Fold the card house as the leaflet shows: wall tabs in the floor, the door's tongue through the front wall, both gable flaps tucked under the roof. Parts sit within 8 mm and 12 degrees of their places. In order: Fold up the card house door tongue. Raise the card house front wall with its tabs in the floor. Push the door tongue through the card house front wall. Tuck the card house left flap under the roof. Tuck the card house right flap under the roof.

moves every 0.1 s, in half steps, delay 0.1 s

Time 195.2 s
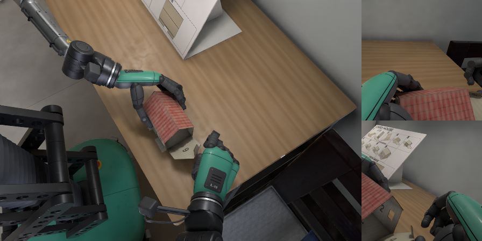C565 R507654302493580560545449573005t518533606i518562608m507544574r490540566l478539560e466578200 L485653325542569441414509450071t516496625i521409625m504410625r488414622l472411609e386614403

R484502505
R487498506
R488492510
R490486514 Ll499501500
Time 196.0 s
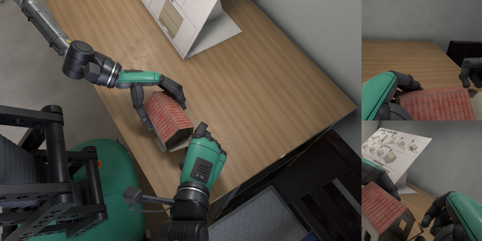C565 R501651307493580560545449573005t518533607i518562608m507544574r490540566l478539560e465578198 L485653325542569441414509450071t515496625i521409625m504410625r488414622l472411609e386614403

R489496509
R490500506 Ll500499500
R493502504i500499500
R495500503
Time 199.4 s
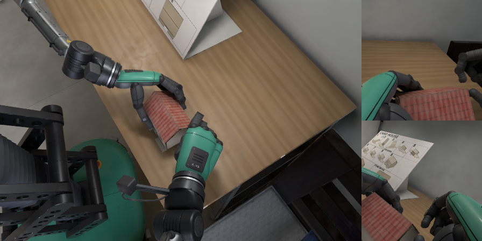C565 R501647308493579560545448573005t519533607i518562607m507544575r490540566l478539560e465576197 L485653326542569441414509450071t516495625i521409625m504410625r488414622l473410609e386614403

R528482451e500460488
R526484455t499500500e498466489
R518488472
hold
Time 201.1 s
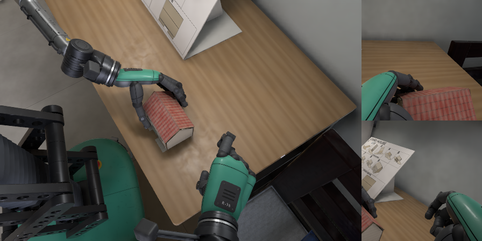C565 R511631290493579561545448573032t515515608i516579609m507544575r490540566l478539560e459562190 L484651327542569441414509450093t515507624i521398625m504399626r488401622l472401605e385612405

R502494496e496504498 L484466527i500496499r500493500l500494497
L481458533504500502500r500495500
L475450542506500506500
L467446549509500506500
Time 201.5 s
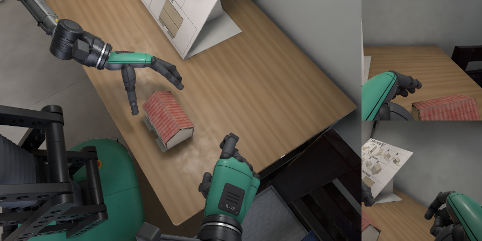C565 R512631290493579561545448573032t515515608i516579609m507544575r490540566l478539560e459563190 L480643334540572443414508450096t516512623i522395624m504394625r488393622l472396603e382604412

L465442553511500507500
L469448548510500505500
L482468531507500503500
hold
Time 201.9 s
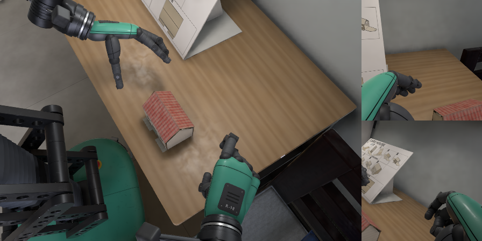C565 R512631290493579561545448573032t515515608i516579609m507544575r490540566l478539560e459563190 L473633344538577448414509450096t516512623i522394624m504394625r488393622l472396603e378591420

hold
hold
hold
hold
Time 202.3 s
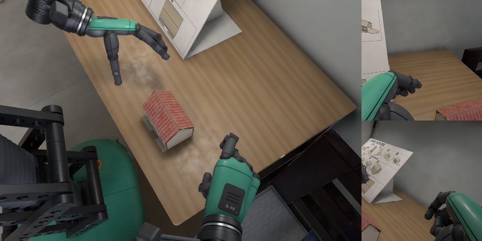C565 R512631290493579561545448573032t515515608i516579609m507544575r490540566l478539560e459563190 L474633344538577448414508450096t516512623i522394624m504394625r488393622l472396603e378591420

hold
hold
hold
hold
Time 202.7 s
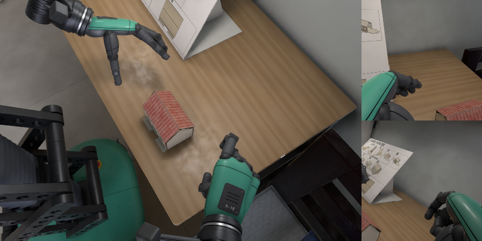C565 R512631290493579561545448573032t515515608i516579609m507544575r490540566l478539560e459563190 L474633344538577448414508450096t516512623i522394624m504394625r488393622l472396603e378591420

done
